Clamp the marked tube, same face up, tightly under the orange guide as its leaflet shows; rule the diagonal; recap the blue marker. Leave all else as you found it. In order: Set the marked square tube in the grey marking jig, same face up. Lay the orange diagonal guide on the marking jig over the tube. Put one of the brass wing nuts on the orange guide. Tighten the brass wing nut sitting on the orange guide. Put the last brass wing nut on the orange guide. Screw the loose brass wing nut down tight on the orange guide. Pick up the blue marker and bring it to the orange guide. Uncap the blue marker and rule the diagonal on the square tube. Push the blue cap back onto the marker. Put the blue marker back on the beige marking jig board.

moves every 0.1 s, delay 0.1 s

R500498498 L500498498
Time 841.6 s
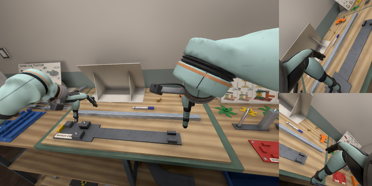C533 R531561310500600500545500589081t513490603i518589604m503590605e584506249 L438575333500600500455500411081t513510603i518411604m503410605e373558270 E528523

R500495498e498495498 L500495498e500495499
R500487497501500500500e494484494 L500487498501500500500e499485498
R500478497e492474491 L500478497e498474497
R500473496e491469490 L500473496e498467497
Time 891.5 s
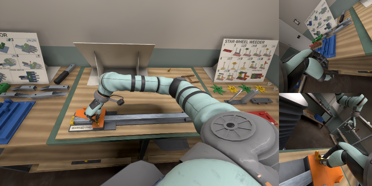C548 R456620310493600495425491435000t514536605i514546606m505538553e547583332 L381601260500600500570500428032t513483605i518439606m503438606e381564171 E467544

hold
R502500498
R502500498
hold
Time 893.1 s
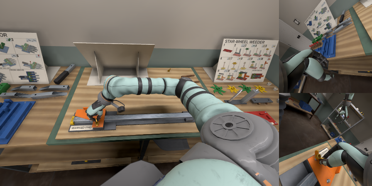C548 R458619310492600497409491460000t514535605i514547606m505538553e553583332 L381601260500600500570500428032t513483605i518439606m503438606e381564171 E467544

hold
hold
R502499500
R503499500
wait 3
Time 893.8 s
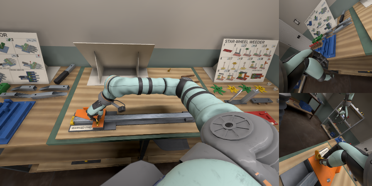C548 R458619310492600497409491460000t514535605i514547606m505538553e554583332 L381601260500600500570500428032t513483605i518439606m503438606e381564171 E467544

R500498499502495500500
R498498499503490499500
R498498499503488499500
R498498499504487500500
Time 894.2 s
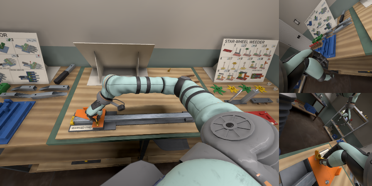C548 R457619310493600499413493451000t514535605i514547606m505538553e552582333 L381601260500600500570500428032t513483605i518439606m503438606e381564171 E467544

R498498499504487500500
R499498499504488499500
R499498499504488499500
R499498499503489500500
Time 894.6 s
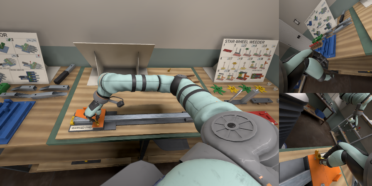C548 R456618310493600503423497437000t514535605i514547606m505538553e548581333 L381601260500600500570500428032t513483605i518439606m503438606e381564171 E467544

R500498499502494500500
hold
hold
R501500500498500502500t500512495i502487495
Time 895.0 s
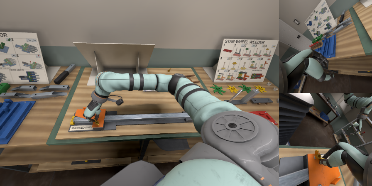C548 R456618310493600506430499429000t514535605i514547606m505538553e545580334 L381601260500600500570500428032t513483605i518439606m503438606e381564171 E467544

R502501501497499504500
R502501501498500503500
R501501500499500502500
hold
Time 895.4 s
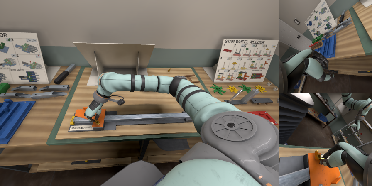C548 R456619310489599503430494429000t514535605i515547606m505538553e547582333 L381601260500600500570500428032t513483605i518439606m503438606e381564171 E467544

R501500499500500500500
hold
R502500499
R502499498
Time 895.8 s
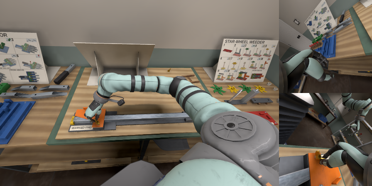C548 R456620310489599503430494429000t513535605i515547606m505538553e547582333 L381601260500600500570500428032t513483605i518439606m503438606e381564171 E467544

R503499498
hold
R502499499
R502500499
R502500500500501500500
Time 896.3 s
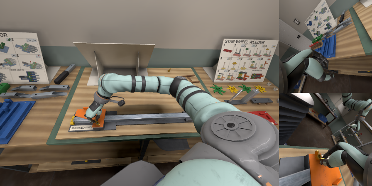C548 R456620310489599503430494429000t513536604i515547606m505538553e548583332 L381601260500600500570500428032t513483605i518439606m503438606e381564171 E467544

R502500501500508500500t502511496
R503500501500515500500
R504500502500518500500
R505500502500517500500
